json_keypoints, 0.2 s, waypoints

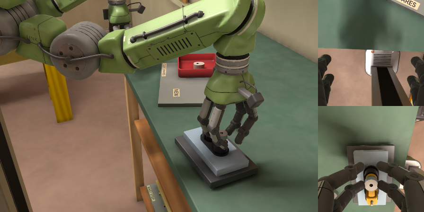R 454 -427 90, 0 0 -100, -100 -9 0, 18, tips 18 -17 146, 18 17 147, -18 18 147, -18 -18 147. L 356 154 96, 0 0 -100, 0 -100 0, 126, tips 18 74 147, 18 -74 147, -18 -74 147, -18 74 147. Base. Camera 168 -927 491, 24 83 -50, 95 -30 -3
{"right": {"points": [454.1, -426.1, 210.3, 473.5, -424.9, 90.3, 435.4, -428.4, 90.3], "thumb": [18.0, -17.4, 146.4], "index": [18.4, 16.9, 146.7], "middle": [-18.4, 17.7, 146.5], "ring": [-18.4, -17.8, 146.5]}, "left": {"points": [356.5, 154.5, 215.7, 356.4, 81.4, 95.8, 356.3, 227.5, 95.7], "thumb": [18.4, 74.0, 146.6], "index": [18.4, -74.1, 146.5], "middle": [-18.4, -74.1, 146.5], "ring": [-18.4, 74.1, 146.5]}, "base": [0.0, 0.0, 0.000]}

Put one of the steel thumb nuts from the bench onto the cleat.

{"right": {"points": [454.0, -426.4, 210.0, 479.1, -424.6, 90.0, 429.4, -429.3, 89.9], "thumb": [18.0, -23.4, 146.4], "index": [18.4, 22.9, 146.7], "middle": [-18.4, 18.7, 145.5], "ring": [-18.4, -17.8, 144.5]}, "left": {"points": [356.3, 154.3, 215.9, 356.2, 81.1, 96.0, 356.2, 227.2, 95.8]}, "base": [-0.1, 0.0, 0.000]}
